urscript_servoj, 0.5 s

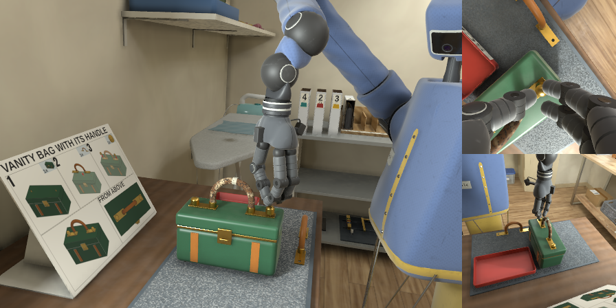R joints 134 -3 -102 110 -59 36 80, 492 257 187, 0 1 -100, -63 78 1, 6, tips 0 -14 176, 15 14 178, -15 14 178. Torso joints 488. Camera 497 1051 496, 10 -96 -27, -99 -12 5
servoj([2.3442, -0.0486, -1.7722, 1.9233, -1.0337, 0.6297, 1.3917])
rq_move(246)
set_thumb([0.000, -0.014, 0.176])
set_index([0.015, 0.014, 0.178])
set_middle([-0.015, 0.014, 0.178])
set_torso([0.488])

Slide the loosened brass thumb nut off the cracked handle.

servoj([2.3267, -0.0453, -1.7531, 1.9239, -1.0605, 0.6198, 1.5378])
rq_move(212)
set_thumb([0.000, -0.024, 0.177])
set_index([0.015, 0.023, 0.178])
set_middle([-0.015, 0.023, 0.178])
